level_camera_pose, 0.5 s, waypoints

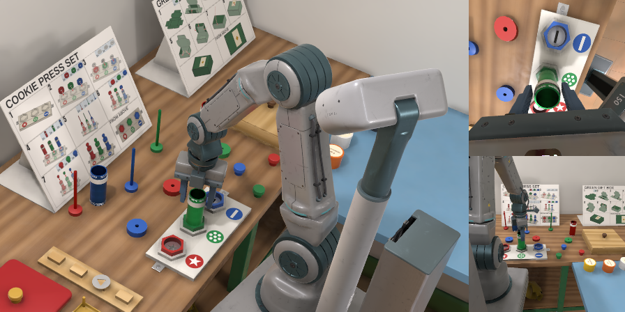R 83 1267 1296, 0 100 0, 98 0 -20, 53. Base. Camera 1367, 9 65 75, 99 -13 0
R521817574500600500598500480053 B500500500

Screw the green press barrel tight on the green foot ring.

R521817574499600500573500569053
